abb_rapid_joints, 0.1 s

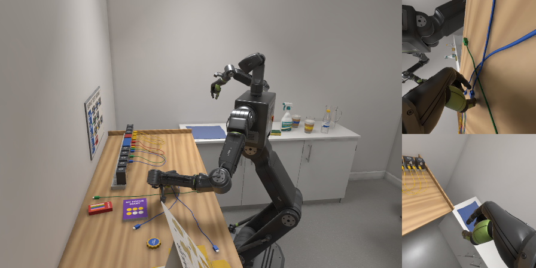R joints 108 85 -74 130 76 -101 70, 371 -375 330, 4 4 -100, 86 -51 2, 7, tips 15 31 125, 15 63 125, 7 44 74, -10 40 66, -21 39 59. L joints -2 51 2 85 111 -96 -156, 353 336 14, 48 -56 -67, 73 69 -5, 13, tips 15 -27 125, 15 -67 126, 7 -43 74, -10 -40 66, -22 -39 59. Torso joints 440. Base. Camera -242 1488 781, 33 -88 -35, -93 -36 3
T_ROB_R: MoveAbsJ [107.6,85.4,-74.2,130.3,76.2,-100.9,70.2], vmax, fine, tool0;
T_ROB_R: g_MoveTo 6.9;
T_ROB_R: Set_thumb [14.7,31.2,124.7];
T_ROB_R: Set_index [15.5,62.6,125.4];
T_ROB_R: Set_middle [6.5,43.6,73.8];
T_ROB_R: Set_ring [-9.8,40.2,66.2];
T_ROB_R: Set_little [-20.9,39.2,59.2];
T_ROB_L: MoveAbsJ [-2.3,51.5,2.4,85.3,110.5,-95.6,-156.2], vmax, fine, tool0;
T_ROB_L: g_MoveTo 12.8;
T_ROB_L: Set_thumb [14.8,-27.3,124.6];
T_ROB_L: Set_index [14.9,-66.7,125.5];
T_ROB_L: Set_middle [6.6,-43.5,74.3];
T_ROB_L: Set_ring [-9.8,-40.3,66.2];
T_ROB_L: Set_little [-21.7,-38.7,59.3];
Set_torso [439.9];
Set_base [0.0,0.0,0.0];

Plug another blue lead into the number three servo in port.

T_ROB_R: g_MoveTo 6.7;
T_ROB_R: Set_thumb [14.9,31.2,124.7];
T_ROB_R: Set_index [15.3,63.1,125.3];
T_ROB_R: Set_middle [6.4,43.1,73.2];
T_ROB_R: Set_ring [-9.9,40.1,66.2];
T_ROB_R: Set_little [-21.4,39.2,58.6];
T_ROB_L: MoveAbsJ [-2.1,51.5,2.3,85.2,110.5,-95.6,-156.2], vmax, fine, tool0;
T_ROB_L: g_MoveTo 7.6;
T_ROB_L: Set_thumb [14.8,-33.4,124.6];
T_ROB_L: Set_index [14.9,-60.7,125.5];
T_ROB_L: Set_middle [6.6,-43.5,73.5];
T_ROB_L: Set_ring [-9.9,-40.5,65.9];
T_ROB_L: Set_little [-21.5,-38.6,59.3];
Set_base [0.0,0.2,0.0];
